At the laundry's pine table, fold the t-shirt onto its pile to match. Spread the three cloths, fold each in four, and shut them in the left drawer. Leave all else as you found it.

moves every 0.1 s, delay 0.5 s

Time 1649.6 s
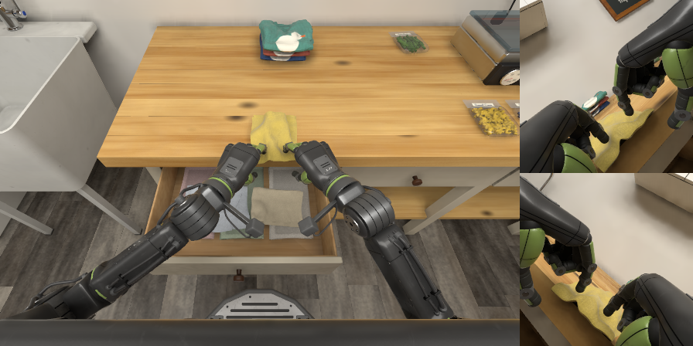C557 R518621334470577556463436568030t515516624i515578626m507544574r490540567l478539559e582627232 L500622334530577556464564432030t515484624i515422625m506457574r490460566l479461560e414623250 E500556

hold
L500500499
R500501499
R500502500 L501500500
R499502501 L501500501
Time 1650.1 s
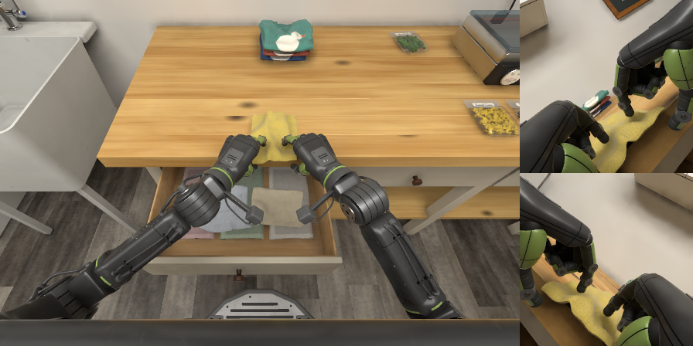C557 R518621339470577556463436568030t515516624i515578626m507544574r490540567l478539559e582627236 L500623339530577556464564432030t515484624i515422625m506457574r490460566l479461560e414622253 E500556

R498503502 L502501502
R498503503 L502500503
R498501502 L502499502
R499499501 L501498501
R500496500 L500496500
R500494500 L499493499
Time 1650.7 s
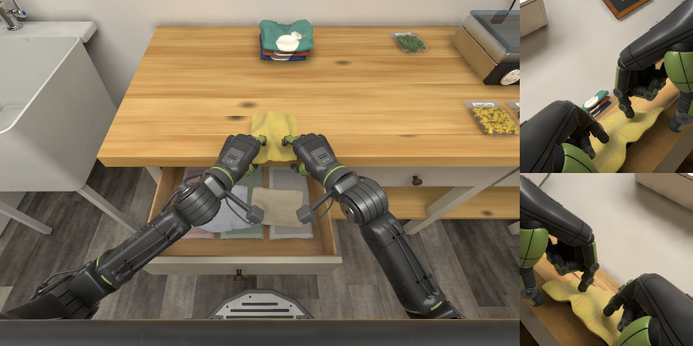C557 R518622340470577556463436568030t515516624i515578626m507544574r490540567l478539559e582627237 L500623340530577556464564432030t515484624i515422625m506457574r490460566l479461560e414622254 E500556

R500492499 L499492499
R500491499 L500492499
R500492499 L500493499
R500495499 L500495499
hold
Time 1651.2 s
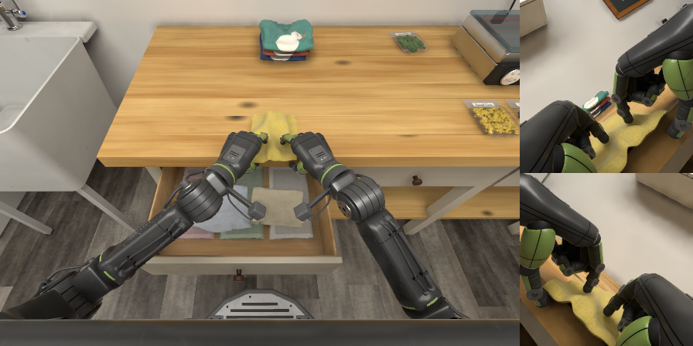C557 R517622341470577556463436568030t515516624i515578626m507544574r490540567l478539559e581627238 L501622341530577557464564432030t515484624i515422625m506457574r490460566l479461560e415622256 E500556

hold
hold
R500501498t500505500i500495500 L500501498t500495500i500505500
R501501497 L499502497
R501501496t500505500i500494500 Lt500495500i500505500
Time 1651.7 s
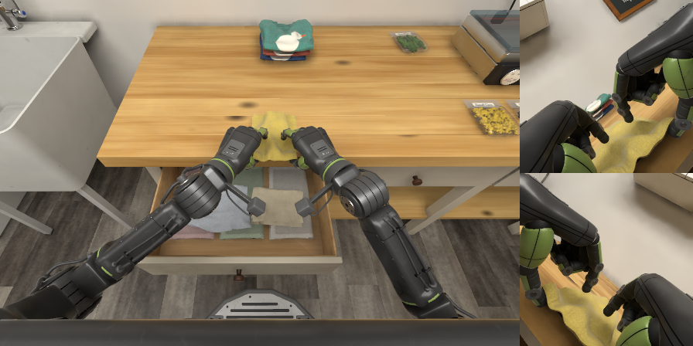C557 R517618341470577556463436568030t515516624i515578626m507544574r490540567l478539559e581627240 L501618341530577557464564432030t515484624i515422625m506457574r490460566l479461560e415621258 E500556

R501502496t500504500i500494500 L499501497t500496500i500505500
R501502497t500504500i500494500 L499501496t500496500i500505500
R501502497t500504500i500494500 L499502496t500496500i500505500
R501502497t500504500i500494500 L499502497t500496500i500505500
R501502497t500504500i500494500 L499502497t500496500i500505500
R501501497t500504500i501494500 L499501497t500496500i500505500
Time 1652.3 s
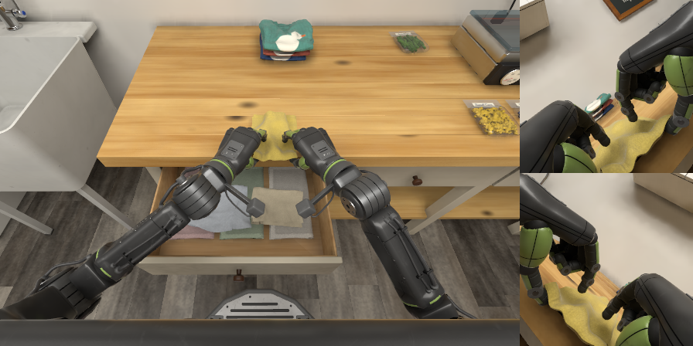C557 R517618341470577556463436568022t515521624i515572626m507544574r490540567l478539559e581627239 L500618341530577557464564432022t515479624i515427625m506457574r490460566l479461560e415622257 E500556

R501501497t500504500i501494500 L499501497t500496500i500505500
R501502497t500504500i501494500 L499502497t500496500i501505500
R501502496t499505500i500494500 L499502496t500496500i501505500
Rt499505500i500494500 L499502496t500496500i501505500
R501501497t500505500i501493499 Lt500496500i500505500
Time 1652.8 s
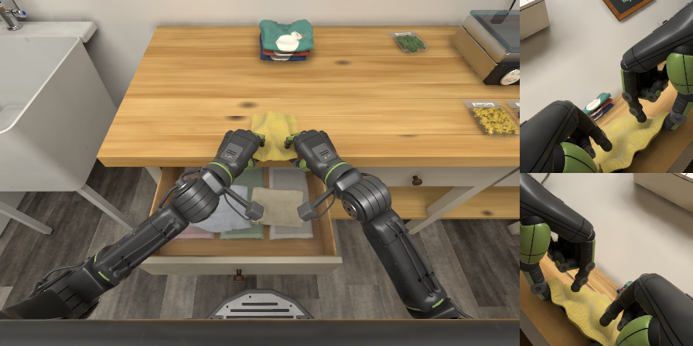C557 R518619340470577556463436568011t515527624i515562626m507544574r490540567l478539559e582627238 L500619340530577557464564432012t515473624i515435625m506457574r490460566l479461560e414622256 E500556

Rt500505500i501493498 L499501498t500495500i500505500
R500501498t500506500 Lt500495500i501506500
Rt500507499i500497499 Lt500495500i501506499
Rt500505499r500500499 Lt500494499i501507498
Rt501510497i502490497m500500499r500500498 Lt500493499i501508498
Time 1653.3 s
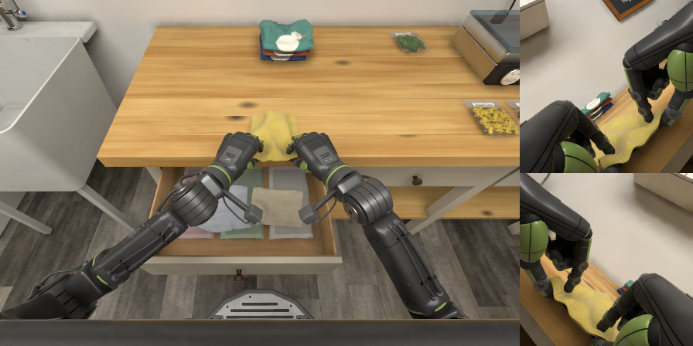C557 R519620339470577556463436568000t515533625i516554626m507544574r490540567l478539559e583627236 L499620339530577557464564432002t515467624i516443626m506457574r490460566l479461560e414622254 E500556

Rt502517494i503483494m500500497r500500497l501500497 Lt500494498i501507498
Rt502520492i504479491r500500497 Lt500487496i502514496m500500498r500499498l500500498
Rm500500497r500500497 Lt501481493i503520492m500500497r500500497l501500497
Rm500500497r500500497l501500498 Lt502479492i504521491m500500497r500500497
Rm500500497r500500497l500500498 Lm500500497r500500497l501499497
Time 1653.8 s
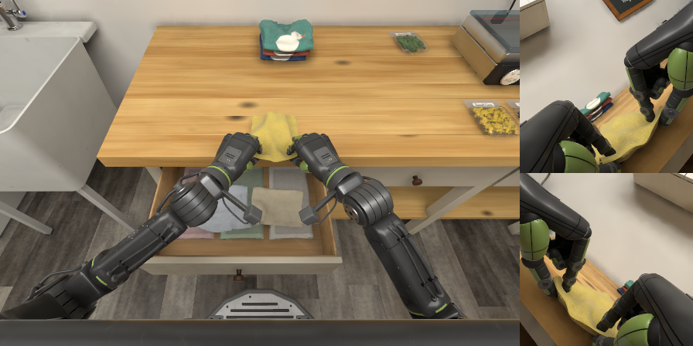C557 R519620338470577556463436568000t515536625i516554626m507544574r490540566l478539559e583627236 L499620338530577557464564432000t515464625i516446626m506457574r490460566l479461560e413622254 E500556

Rm500500497r500500497l500500498 Lt499477492i500521491m500500497r500500497
Rm500500497r500500497l500500498 Li503522491m500500497r500500497l500500498
Rm500500497l500501498 Lm500500497r500500497l500500498
Rm500500497r500501498l500501498 Lm500500497l500500498
Rm500500497 Lm500500497r500499498l500499498
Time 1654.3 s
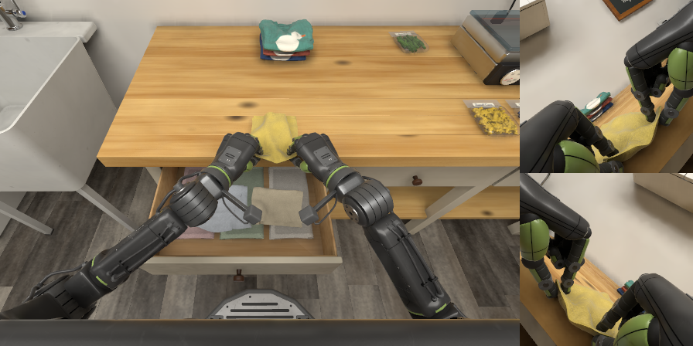C557 R519620338470577556463436568000t515536625i516552626m507544569r490540561l479540555e583627236 L499620338530577557464564432000t517463625i518447626m506457571r490460563l479461557e413622254 E500556

R501498499m500501498l500501499 L499498499m500500497r500499498l500499498
R501495498r499501499l500501499 L498495498499500501500m500499498
R502490498498499499500m500501499 L496490497498501501500m500499498r499499499l500499499
R503485498497498498500r499501499 L496485497497502501500m500499499
R502481499494499498500r500502499 L496482499495501502500r500498499
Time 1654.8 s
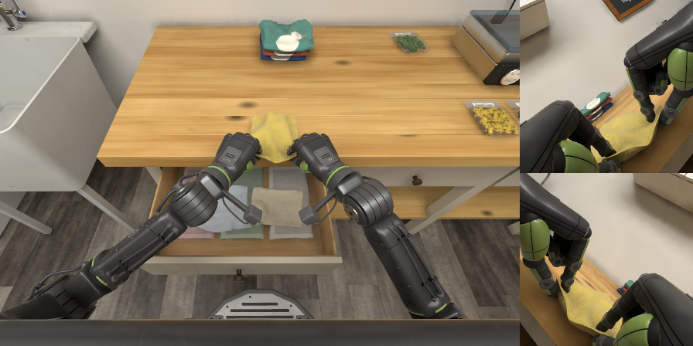C557 R519620338470577556463436568000t515536625i516552626m507544565r491540558l479541552e583627236 L499620338530577557464564432000t516463625i517447626m506457566r490460558l479460553e413622254 E500556

R500481500491500497500 L497480501491500503500e497483533
R499480501489500497500 L498480502489500503500
R498481501489500497500 L498481502489500503500
R498481501489499496500 L499481501489500504500
R498481501489499496500 L499480501489501504500
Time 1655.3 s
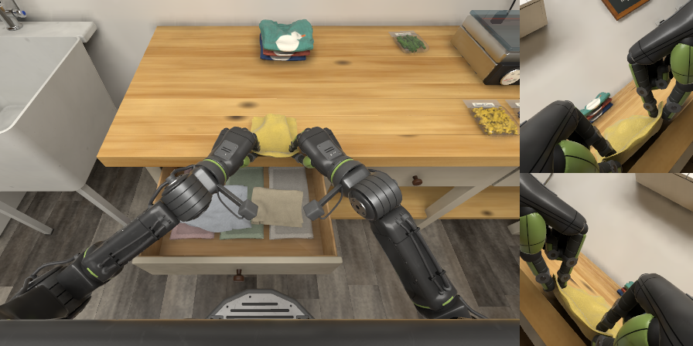C557 R520614338470580552461441570000t515536625i516552626m507545563r490542556l478542551e585625242 L497614338529580552462560429000t516463625i517447626m506455563r490458556l478458551e411619259 E500556

R498481501489500497500 L499481501489501503500
R497481501489500497500 L498481502489500503500
R497481501489499496500 L498481501489500503500
R497480500489499496500 L498480501490500503500
R495477499489500496500 L497477499490501504500
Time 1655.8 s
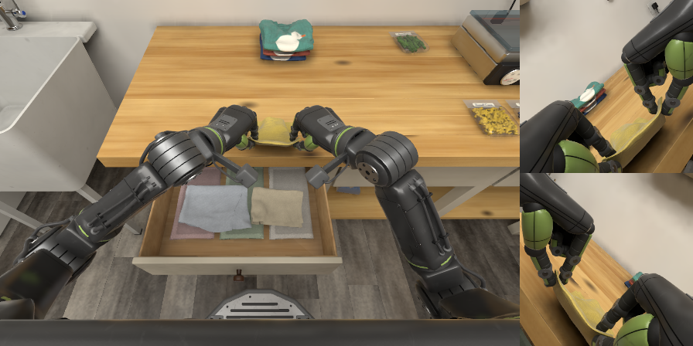C557 R519606338475590536457456579000t515536625i516552626m507545563r490543556l478542551e584622257 L497605338524590536459544420000t516463625i517447626m506455563r490457556l478458551e412612273 E500556

R493475497489500496500 L495475497489501504500
R492476494490499496500e488472533 L493476494489501504500
R491479492490499496500e495470529 L492479493489501504500
R491487490492499497500e501474521 L491487490492501503500
R491495488494499498500e504482512 L491495488494500502500e492490503
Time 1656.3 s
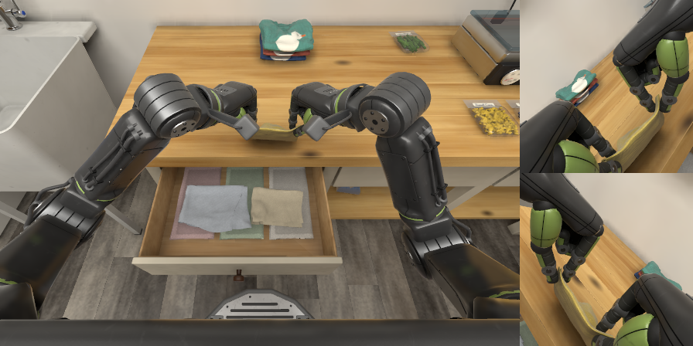C557 R518595339481597517455476586000t515536625i516552626m507545563r490543556l478542551e579613277 L495595339519597518456524414000t516463625i517447626m506455563r490457556l478458551e416602286 E500556

R490502484496500499500e507490505 L490502483496500501500e483492497
R489506480497500500500e508494501 L488505480e481497493
R488509479e509497499 L487509478499500500500e483504489
R488510479499500500500e509497499 L488510479498500500500e481503488
R489511482499500500500e509496499 L489511483e478498488
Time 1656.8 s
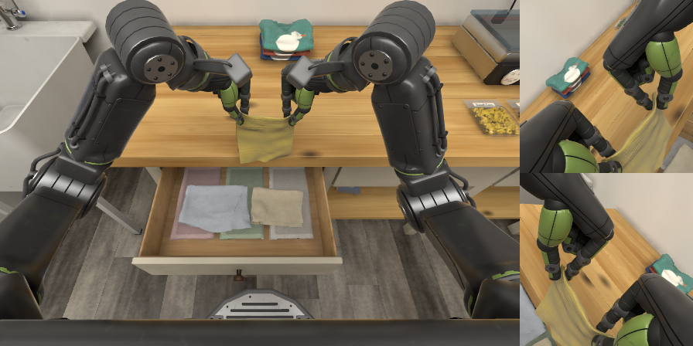C557 R513585335487599500453494588000t515536625i516552626m507545563r490543556l478542551e574599293 L491585335513599500453506412000t516463625i517447626m506455563r490457556l478458551e420591296 E500556

R490512485e509496499 L489512486e480500487
R490514488e510497498 L490513487
R490515489501500500500e509497498 L490514488
R491516489e506502496 L491516490501500500500
R491518489 L491518490
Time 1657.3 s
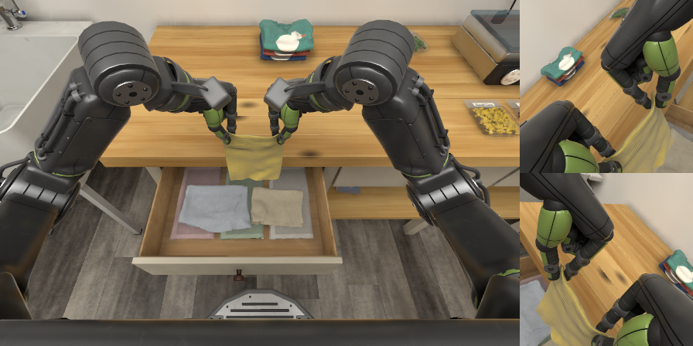C557 R507589325488599496453498588000t515536625i516552626m507545563r490543556l478542551e578595295 L485589325513599496454502411000t516463625i517447626m506455563r490457556l478458551e410590292 E500556

R491520491501499501500 L491519491501500501500
R491522491 L491521492
R491524492501500500500 L491523493501500500500
R491525493501500500500 L491523494501500500500
R493523495 L492521496
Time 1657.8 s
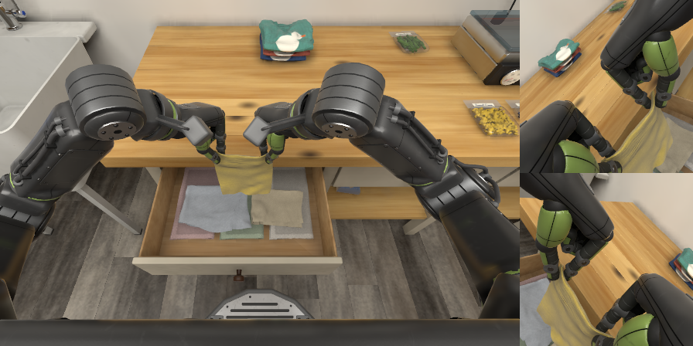C557 R502597319488599496453498588000t515536625i516552626m507545563r490543556l478542551e582593294 L480597319513599496454503411000t516463625i517447626m506455563r490457556l478458551e401593284 E500556

R495521497501500500500 L494519497501500501500
R496517498 L496516498
R497511498 L497511499
R499506498 L498505499
hold
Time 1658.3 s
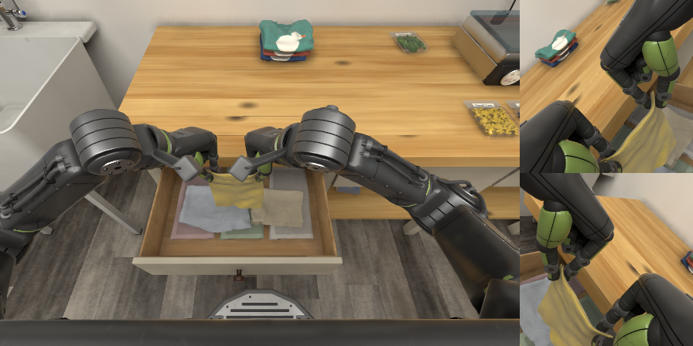C557 R497608316488599497453497588000t515536625i516552626m507545563r490543556l478542551e580600290 L475608316513599498454504411000t516463625i517447626m506455563r490457556l478458551e394597272 E500556

hold
hold
hold
hold
hold
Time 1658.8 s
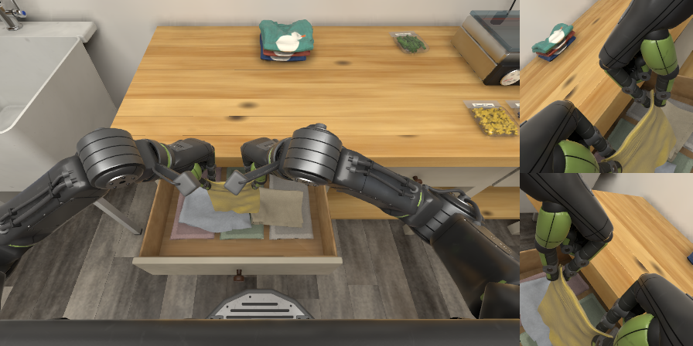C557 R495614316488599498453496588000t515536625i516552626m507545563r490543556l478542551e580603287 L473614316512599498454504411000t516463625i517447626m506455563r490457556l478458551e391599266 E500556

hold
hold
hold
hold
hold
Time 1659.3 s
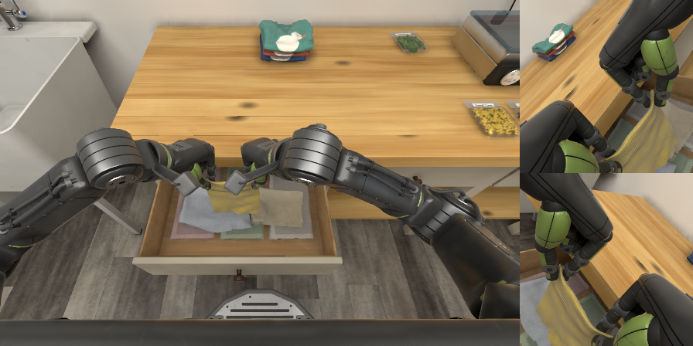C557 R495614316488599498453496588000t515536625i516552626m507545563r490543556l478542551e580603287 L473614316512599498454504411000t516463625i517447626m506455563r490457556l478458551e391599266 E500556

hold
hold
R501487498 L501485499
R501478498 L501477499
R500503499 L500503500
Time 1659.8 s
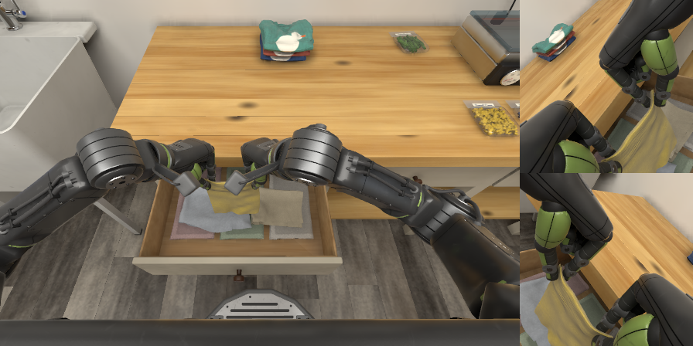C557 R495614316488599498453496588000t515536625i516552626m507545563r490543556l478542551e580603287 L473614316512599498454504411000t516463625i517447626m506455563r490457556l478458551e391599266 E500556

R500533499 L500531499
R501520498 L500518498
R501493498 L500492499
R501506499 L500506500
R500535499 L500534500
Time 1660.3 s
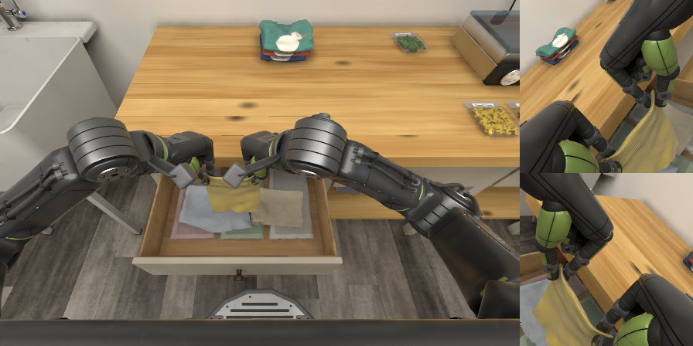C557 R495609316488599498453496588000t515536625i517552626m507545562r490543556l478542551e579601290 L473609316512599499454505411000t516463625i517447626m506455563r490457556l478458551e392597269 E500556

R501534498 L500533498
R501516498 L500514498
hold
hold
R501501498
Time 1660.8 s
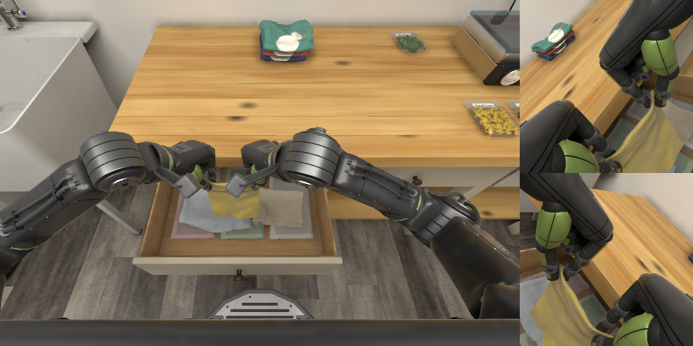C557 R495618316488599498453496588000t515536625i517552626m507545562r490543556l478542551e581604286 L473618316512599498454504411000t516463625i517447626m506455563r490457556l478458551e391599265 E500556

hold
hold
R500502498 L499501498
R498503497 L498503497
R496506495 L495506495
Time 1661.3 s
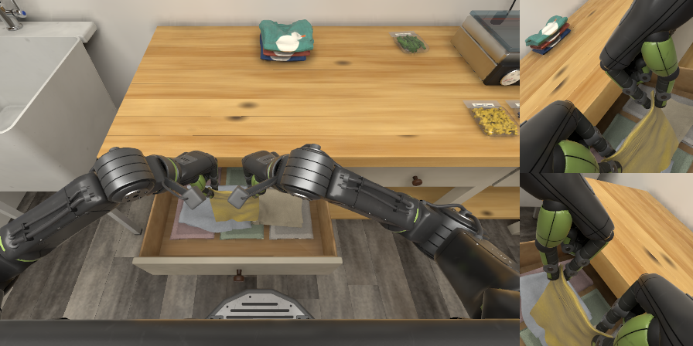C557 R495624316488599498453496588000t515536625i517552626m507545562r490543556l478542551e583608282 L473624316512599498454504411000t516463625i517447626m506455563r490457556l478458551e390602261 E500556

R494509493 L493508493
R492511492e497503499 L492510492
R491512491e496504499 L491512492
R491512491501500500500 L490512491
R491513490 L490512491
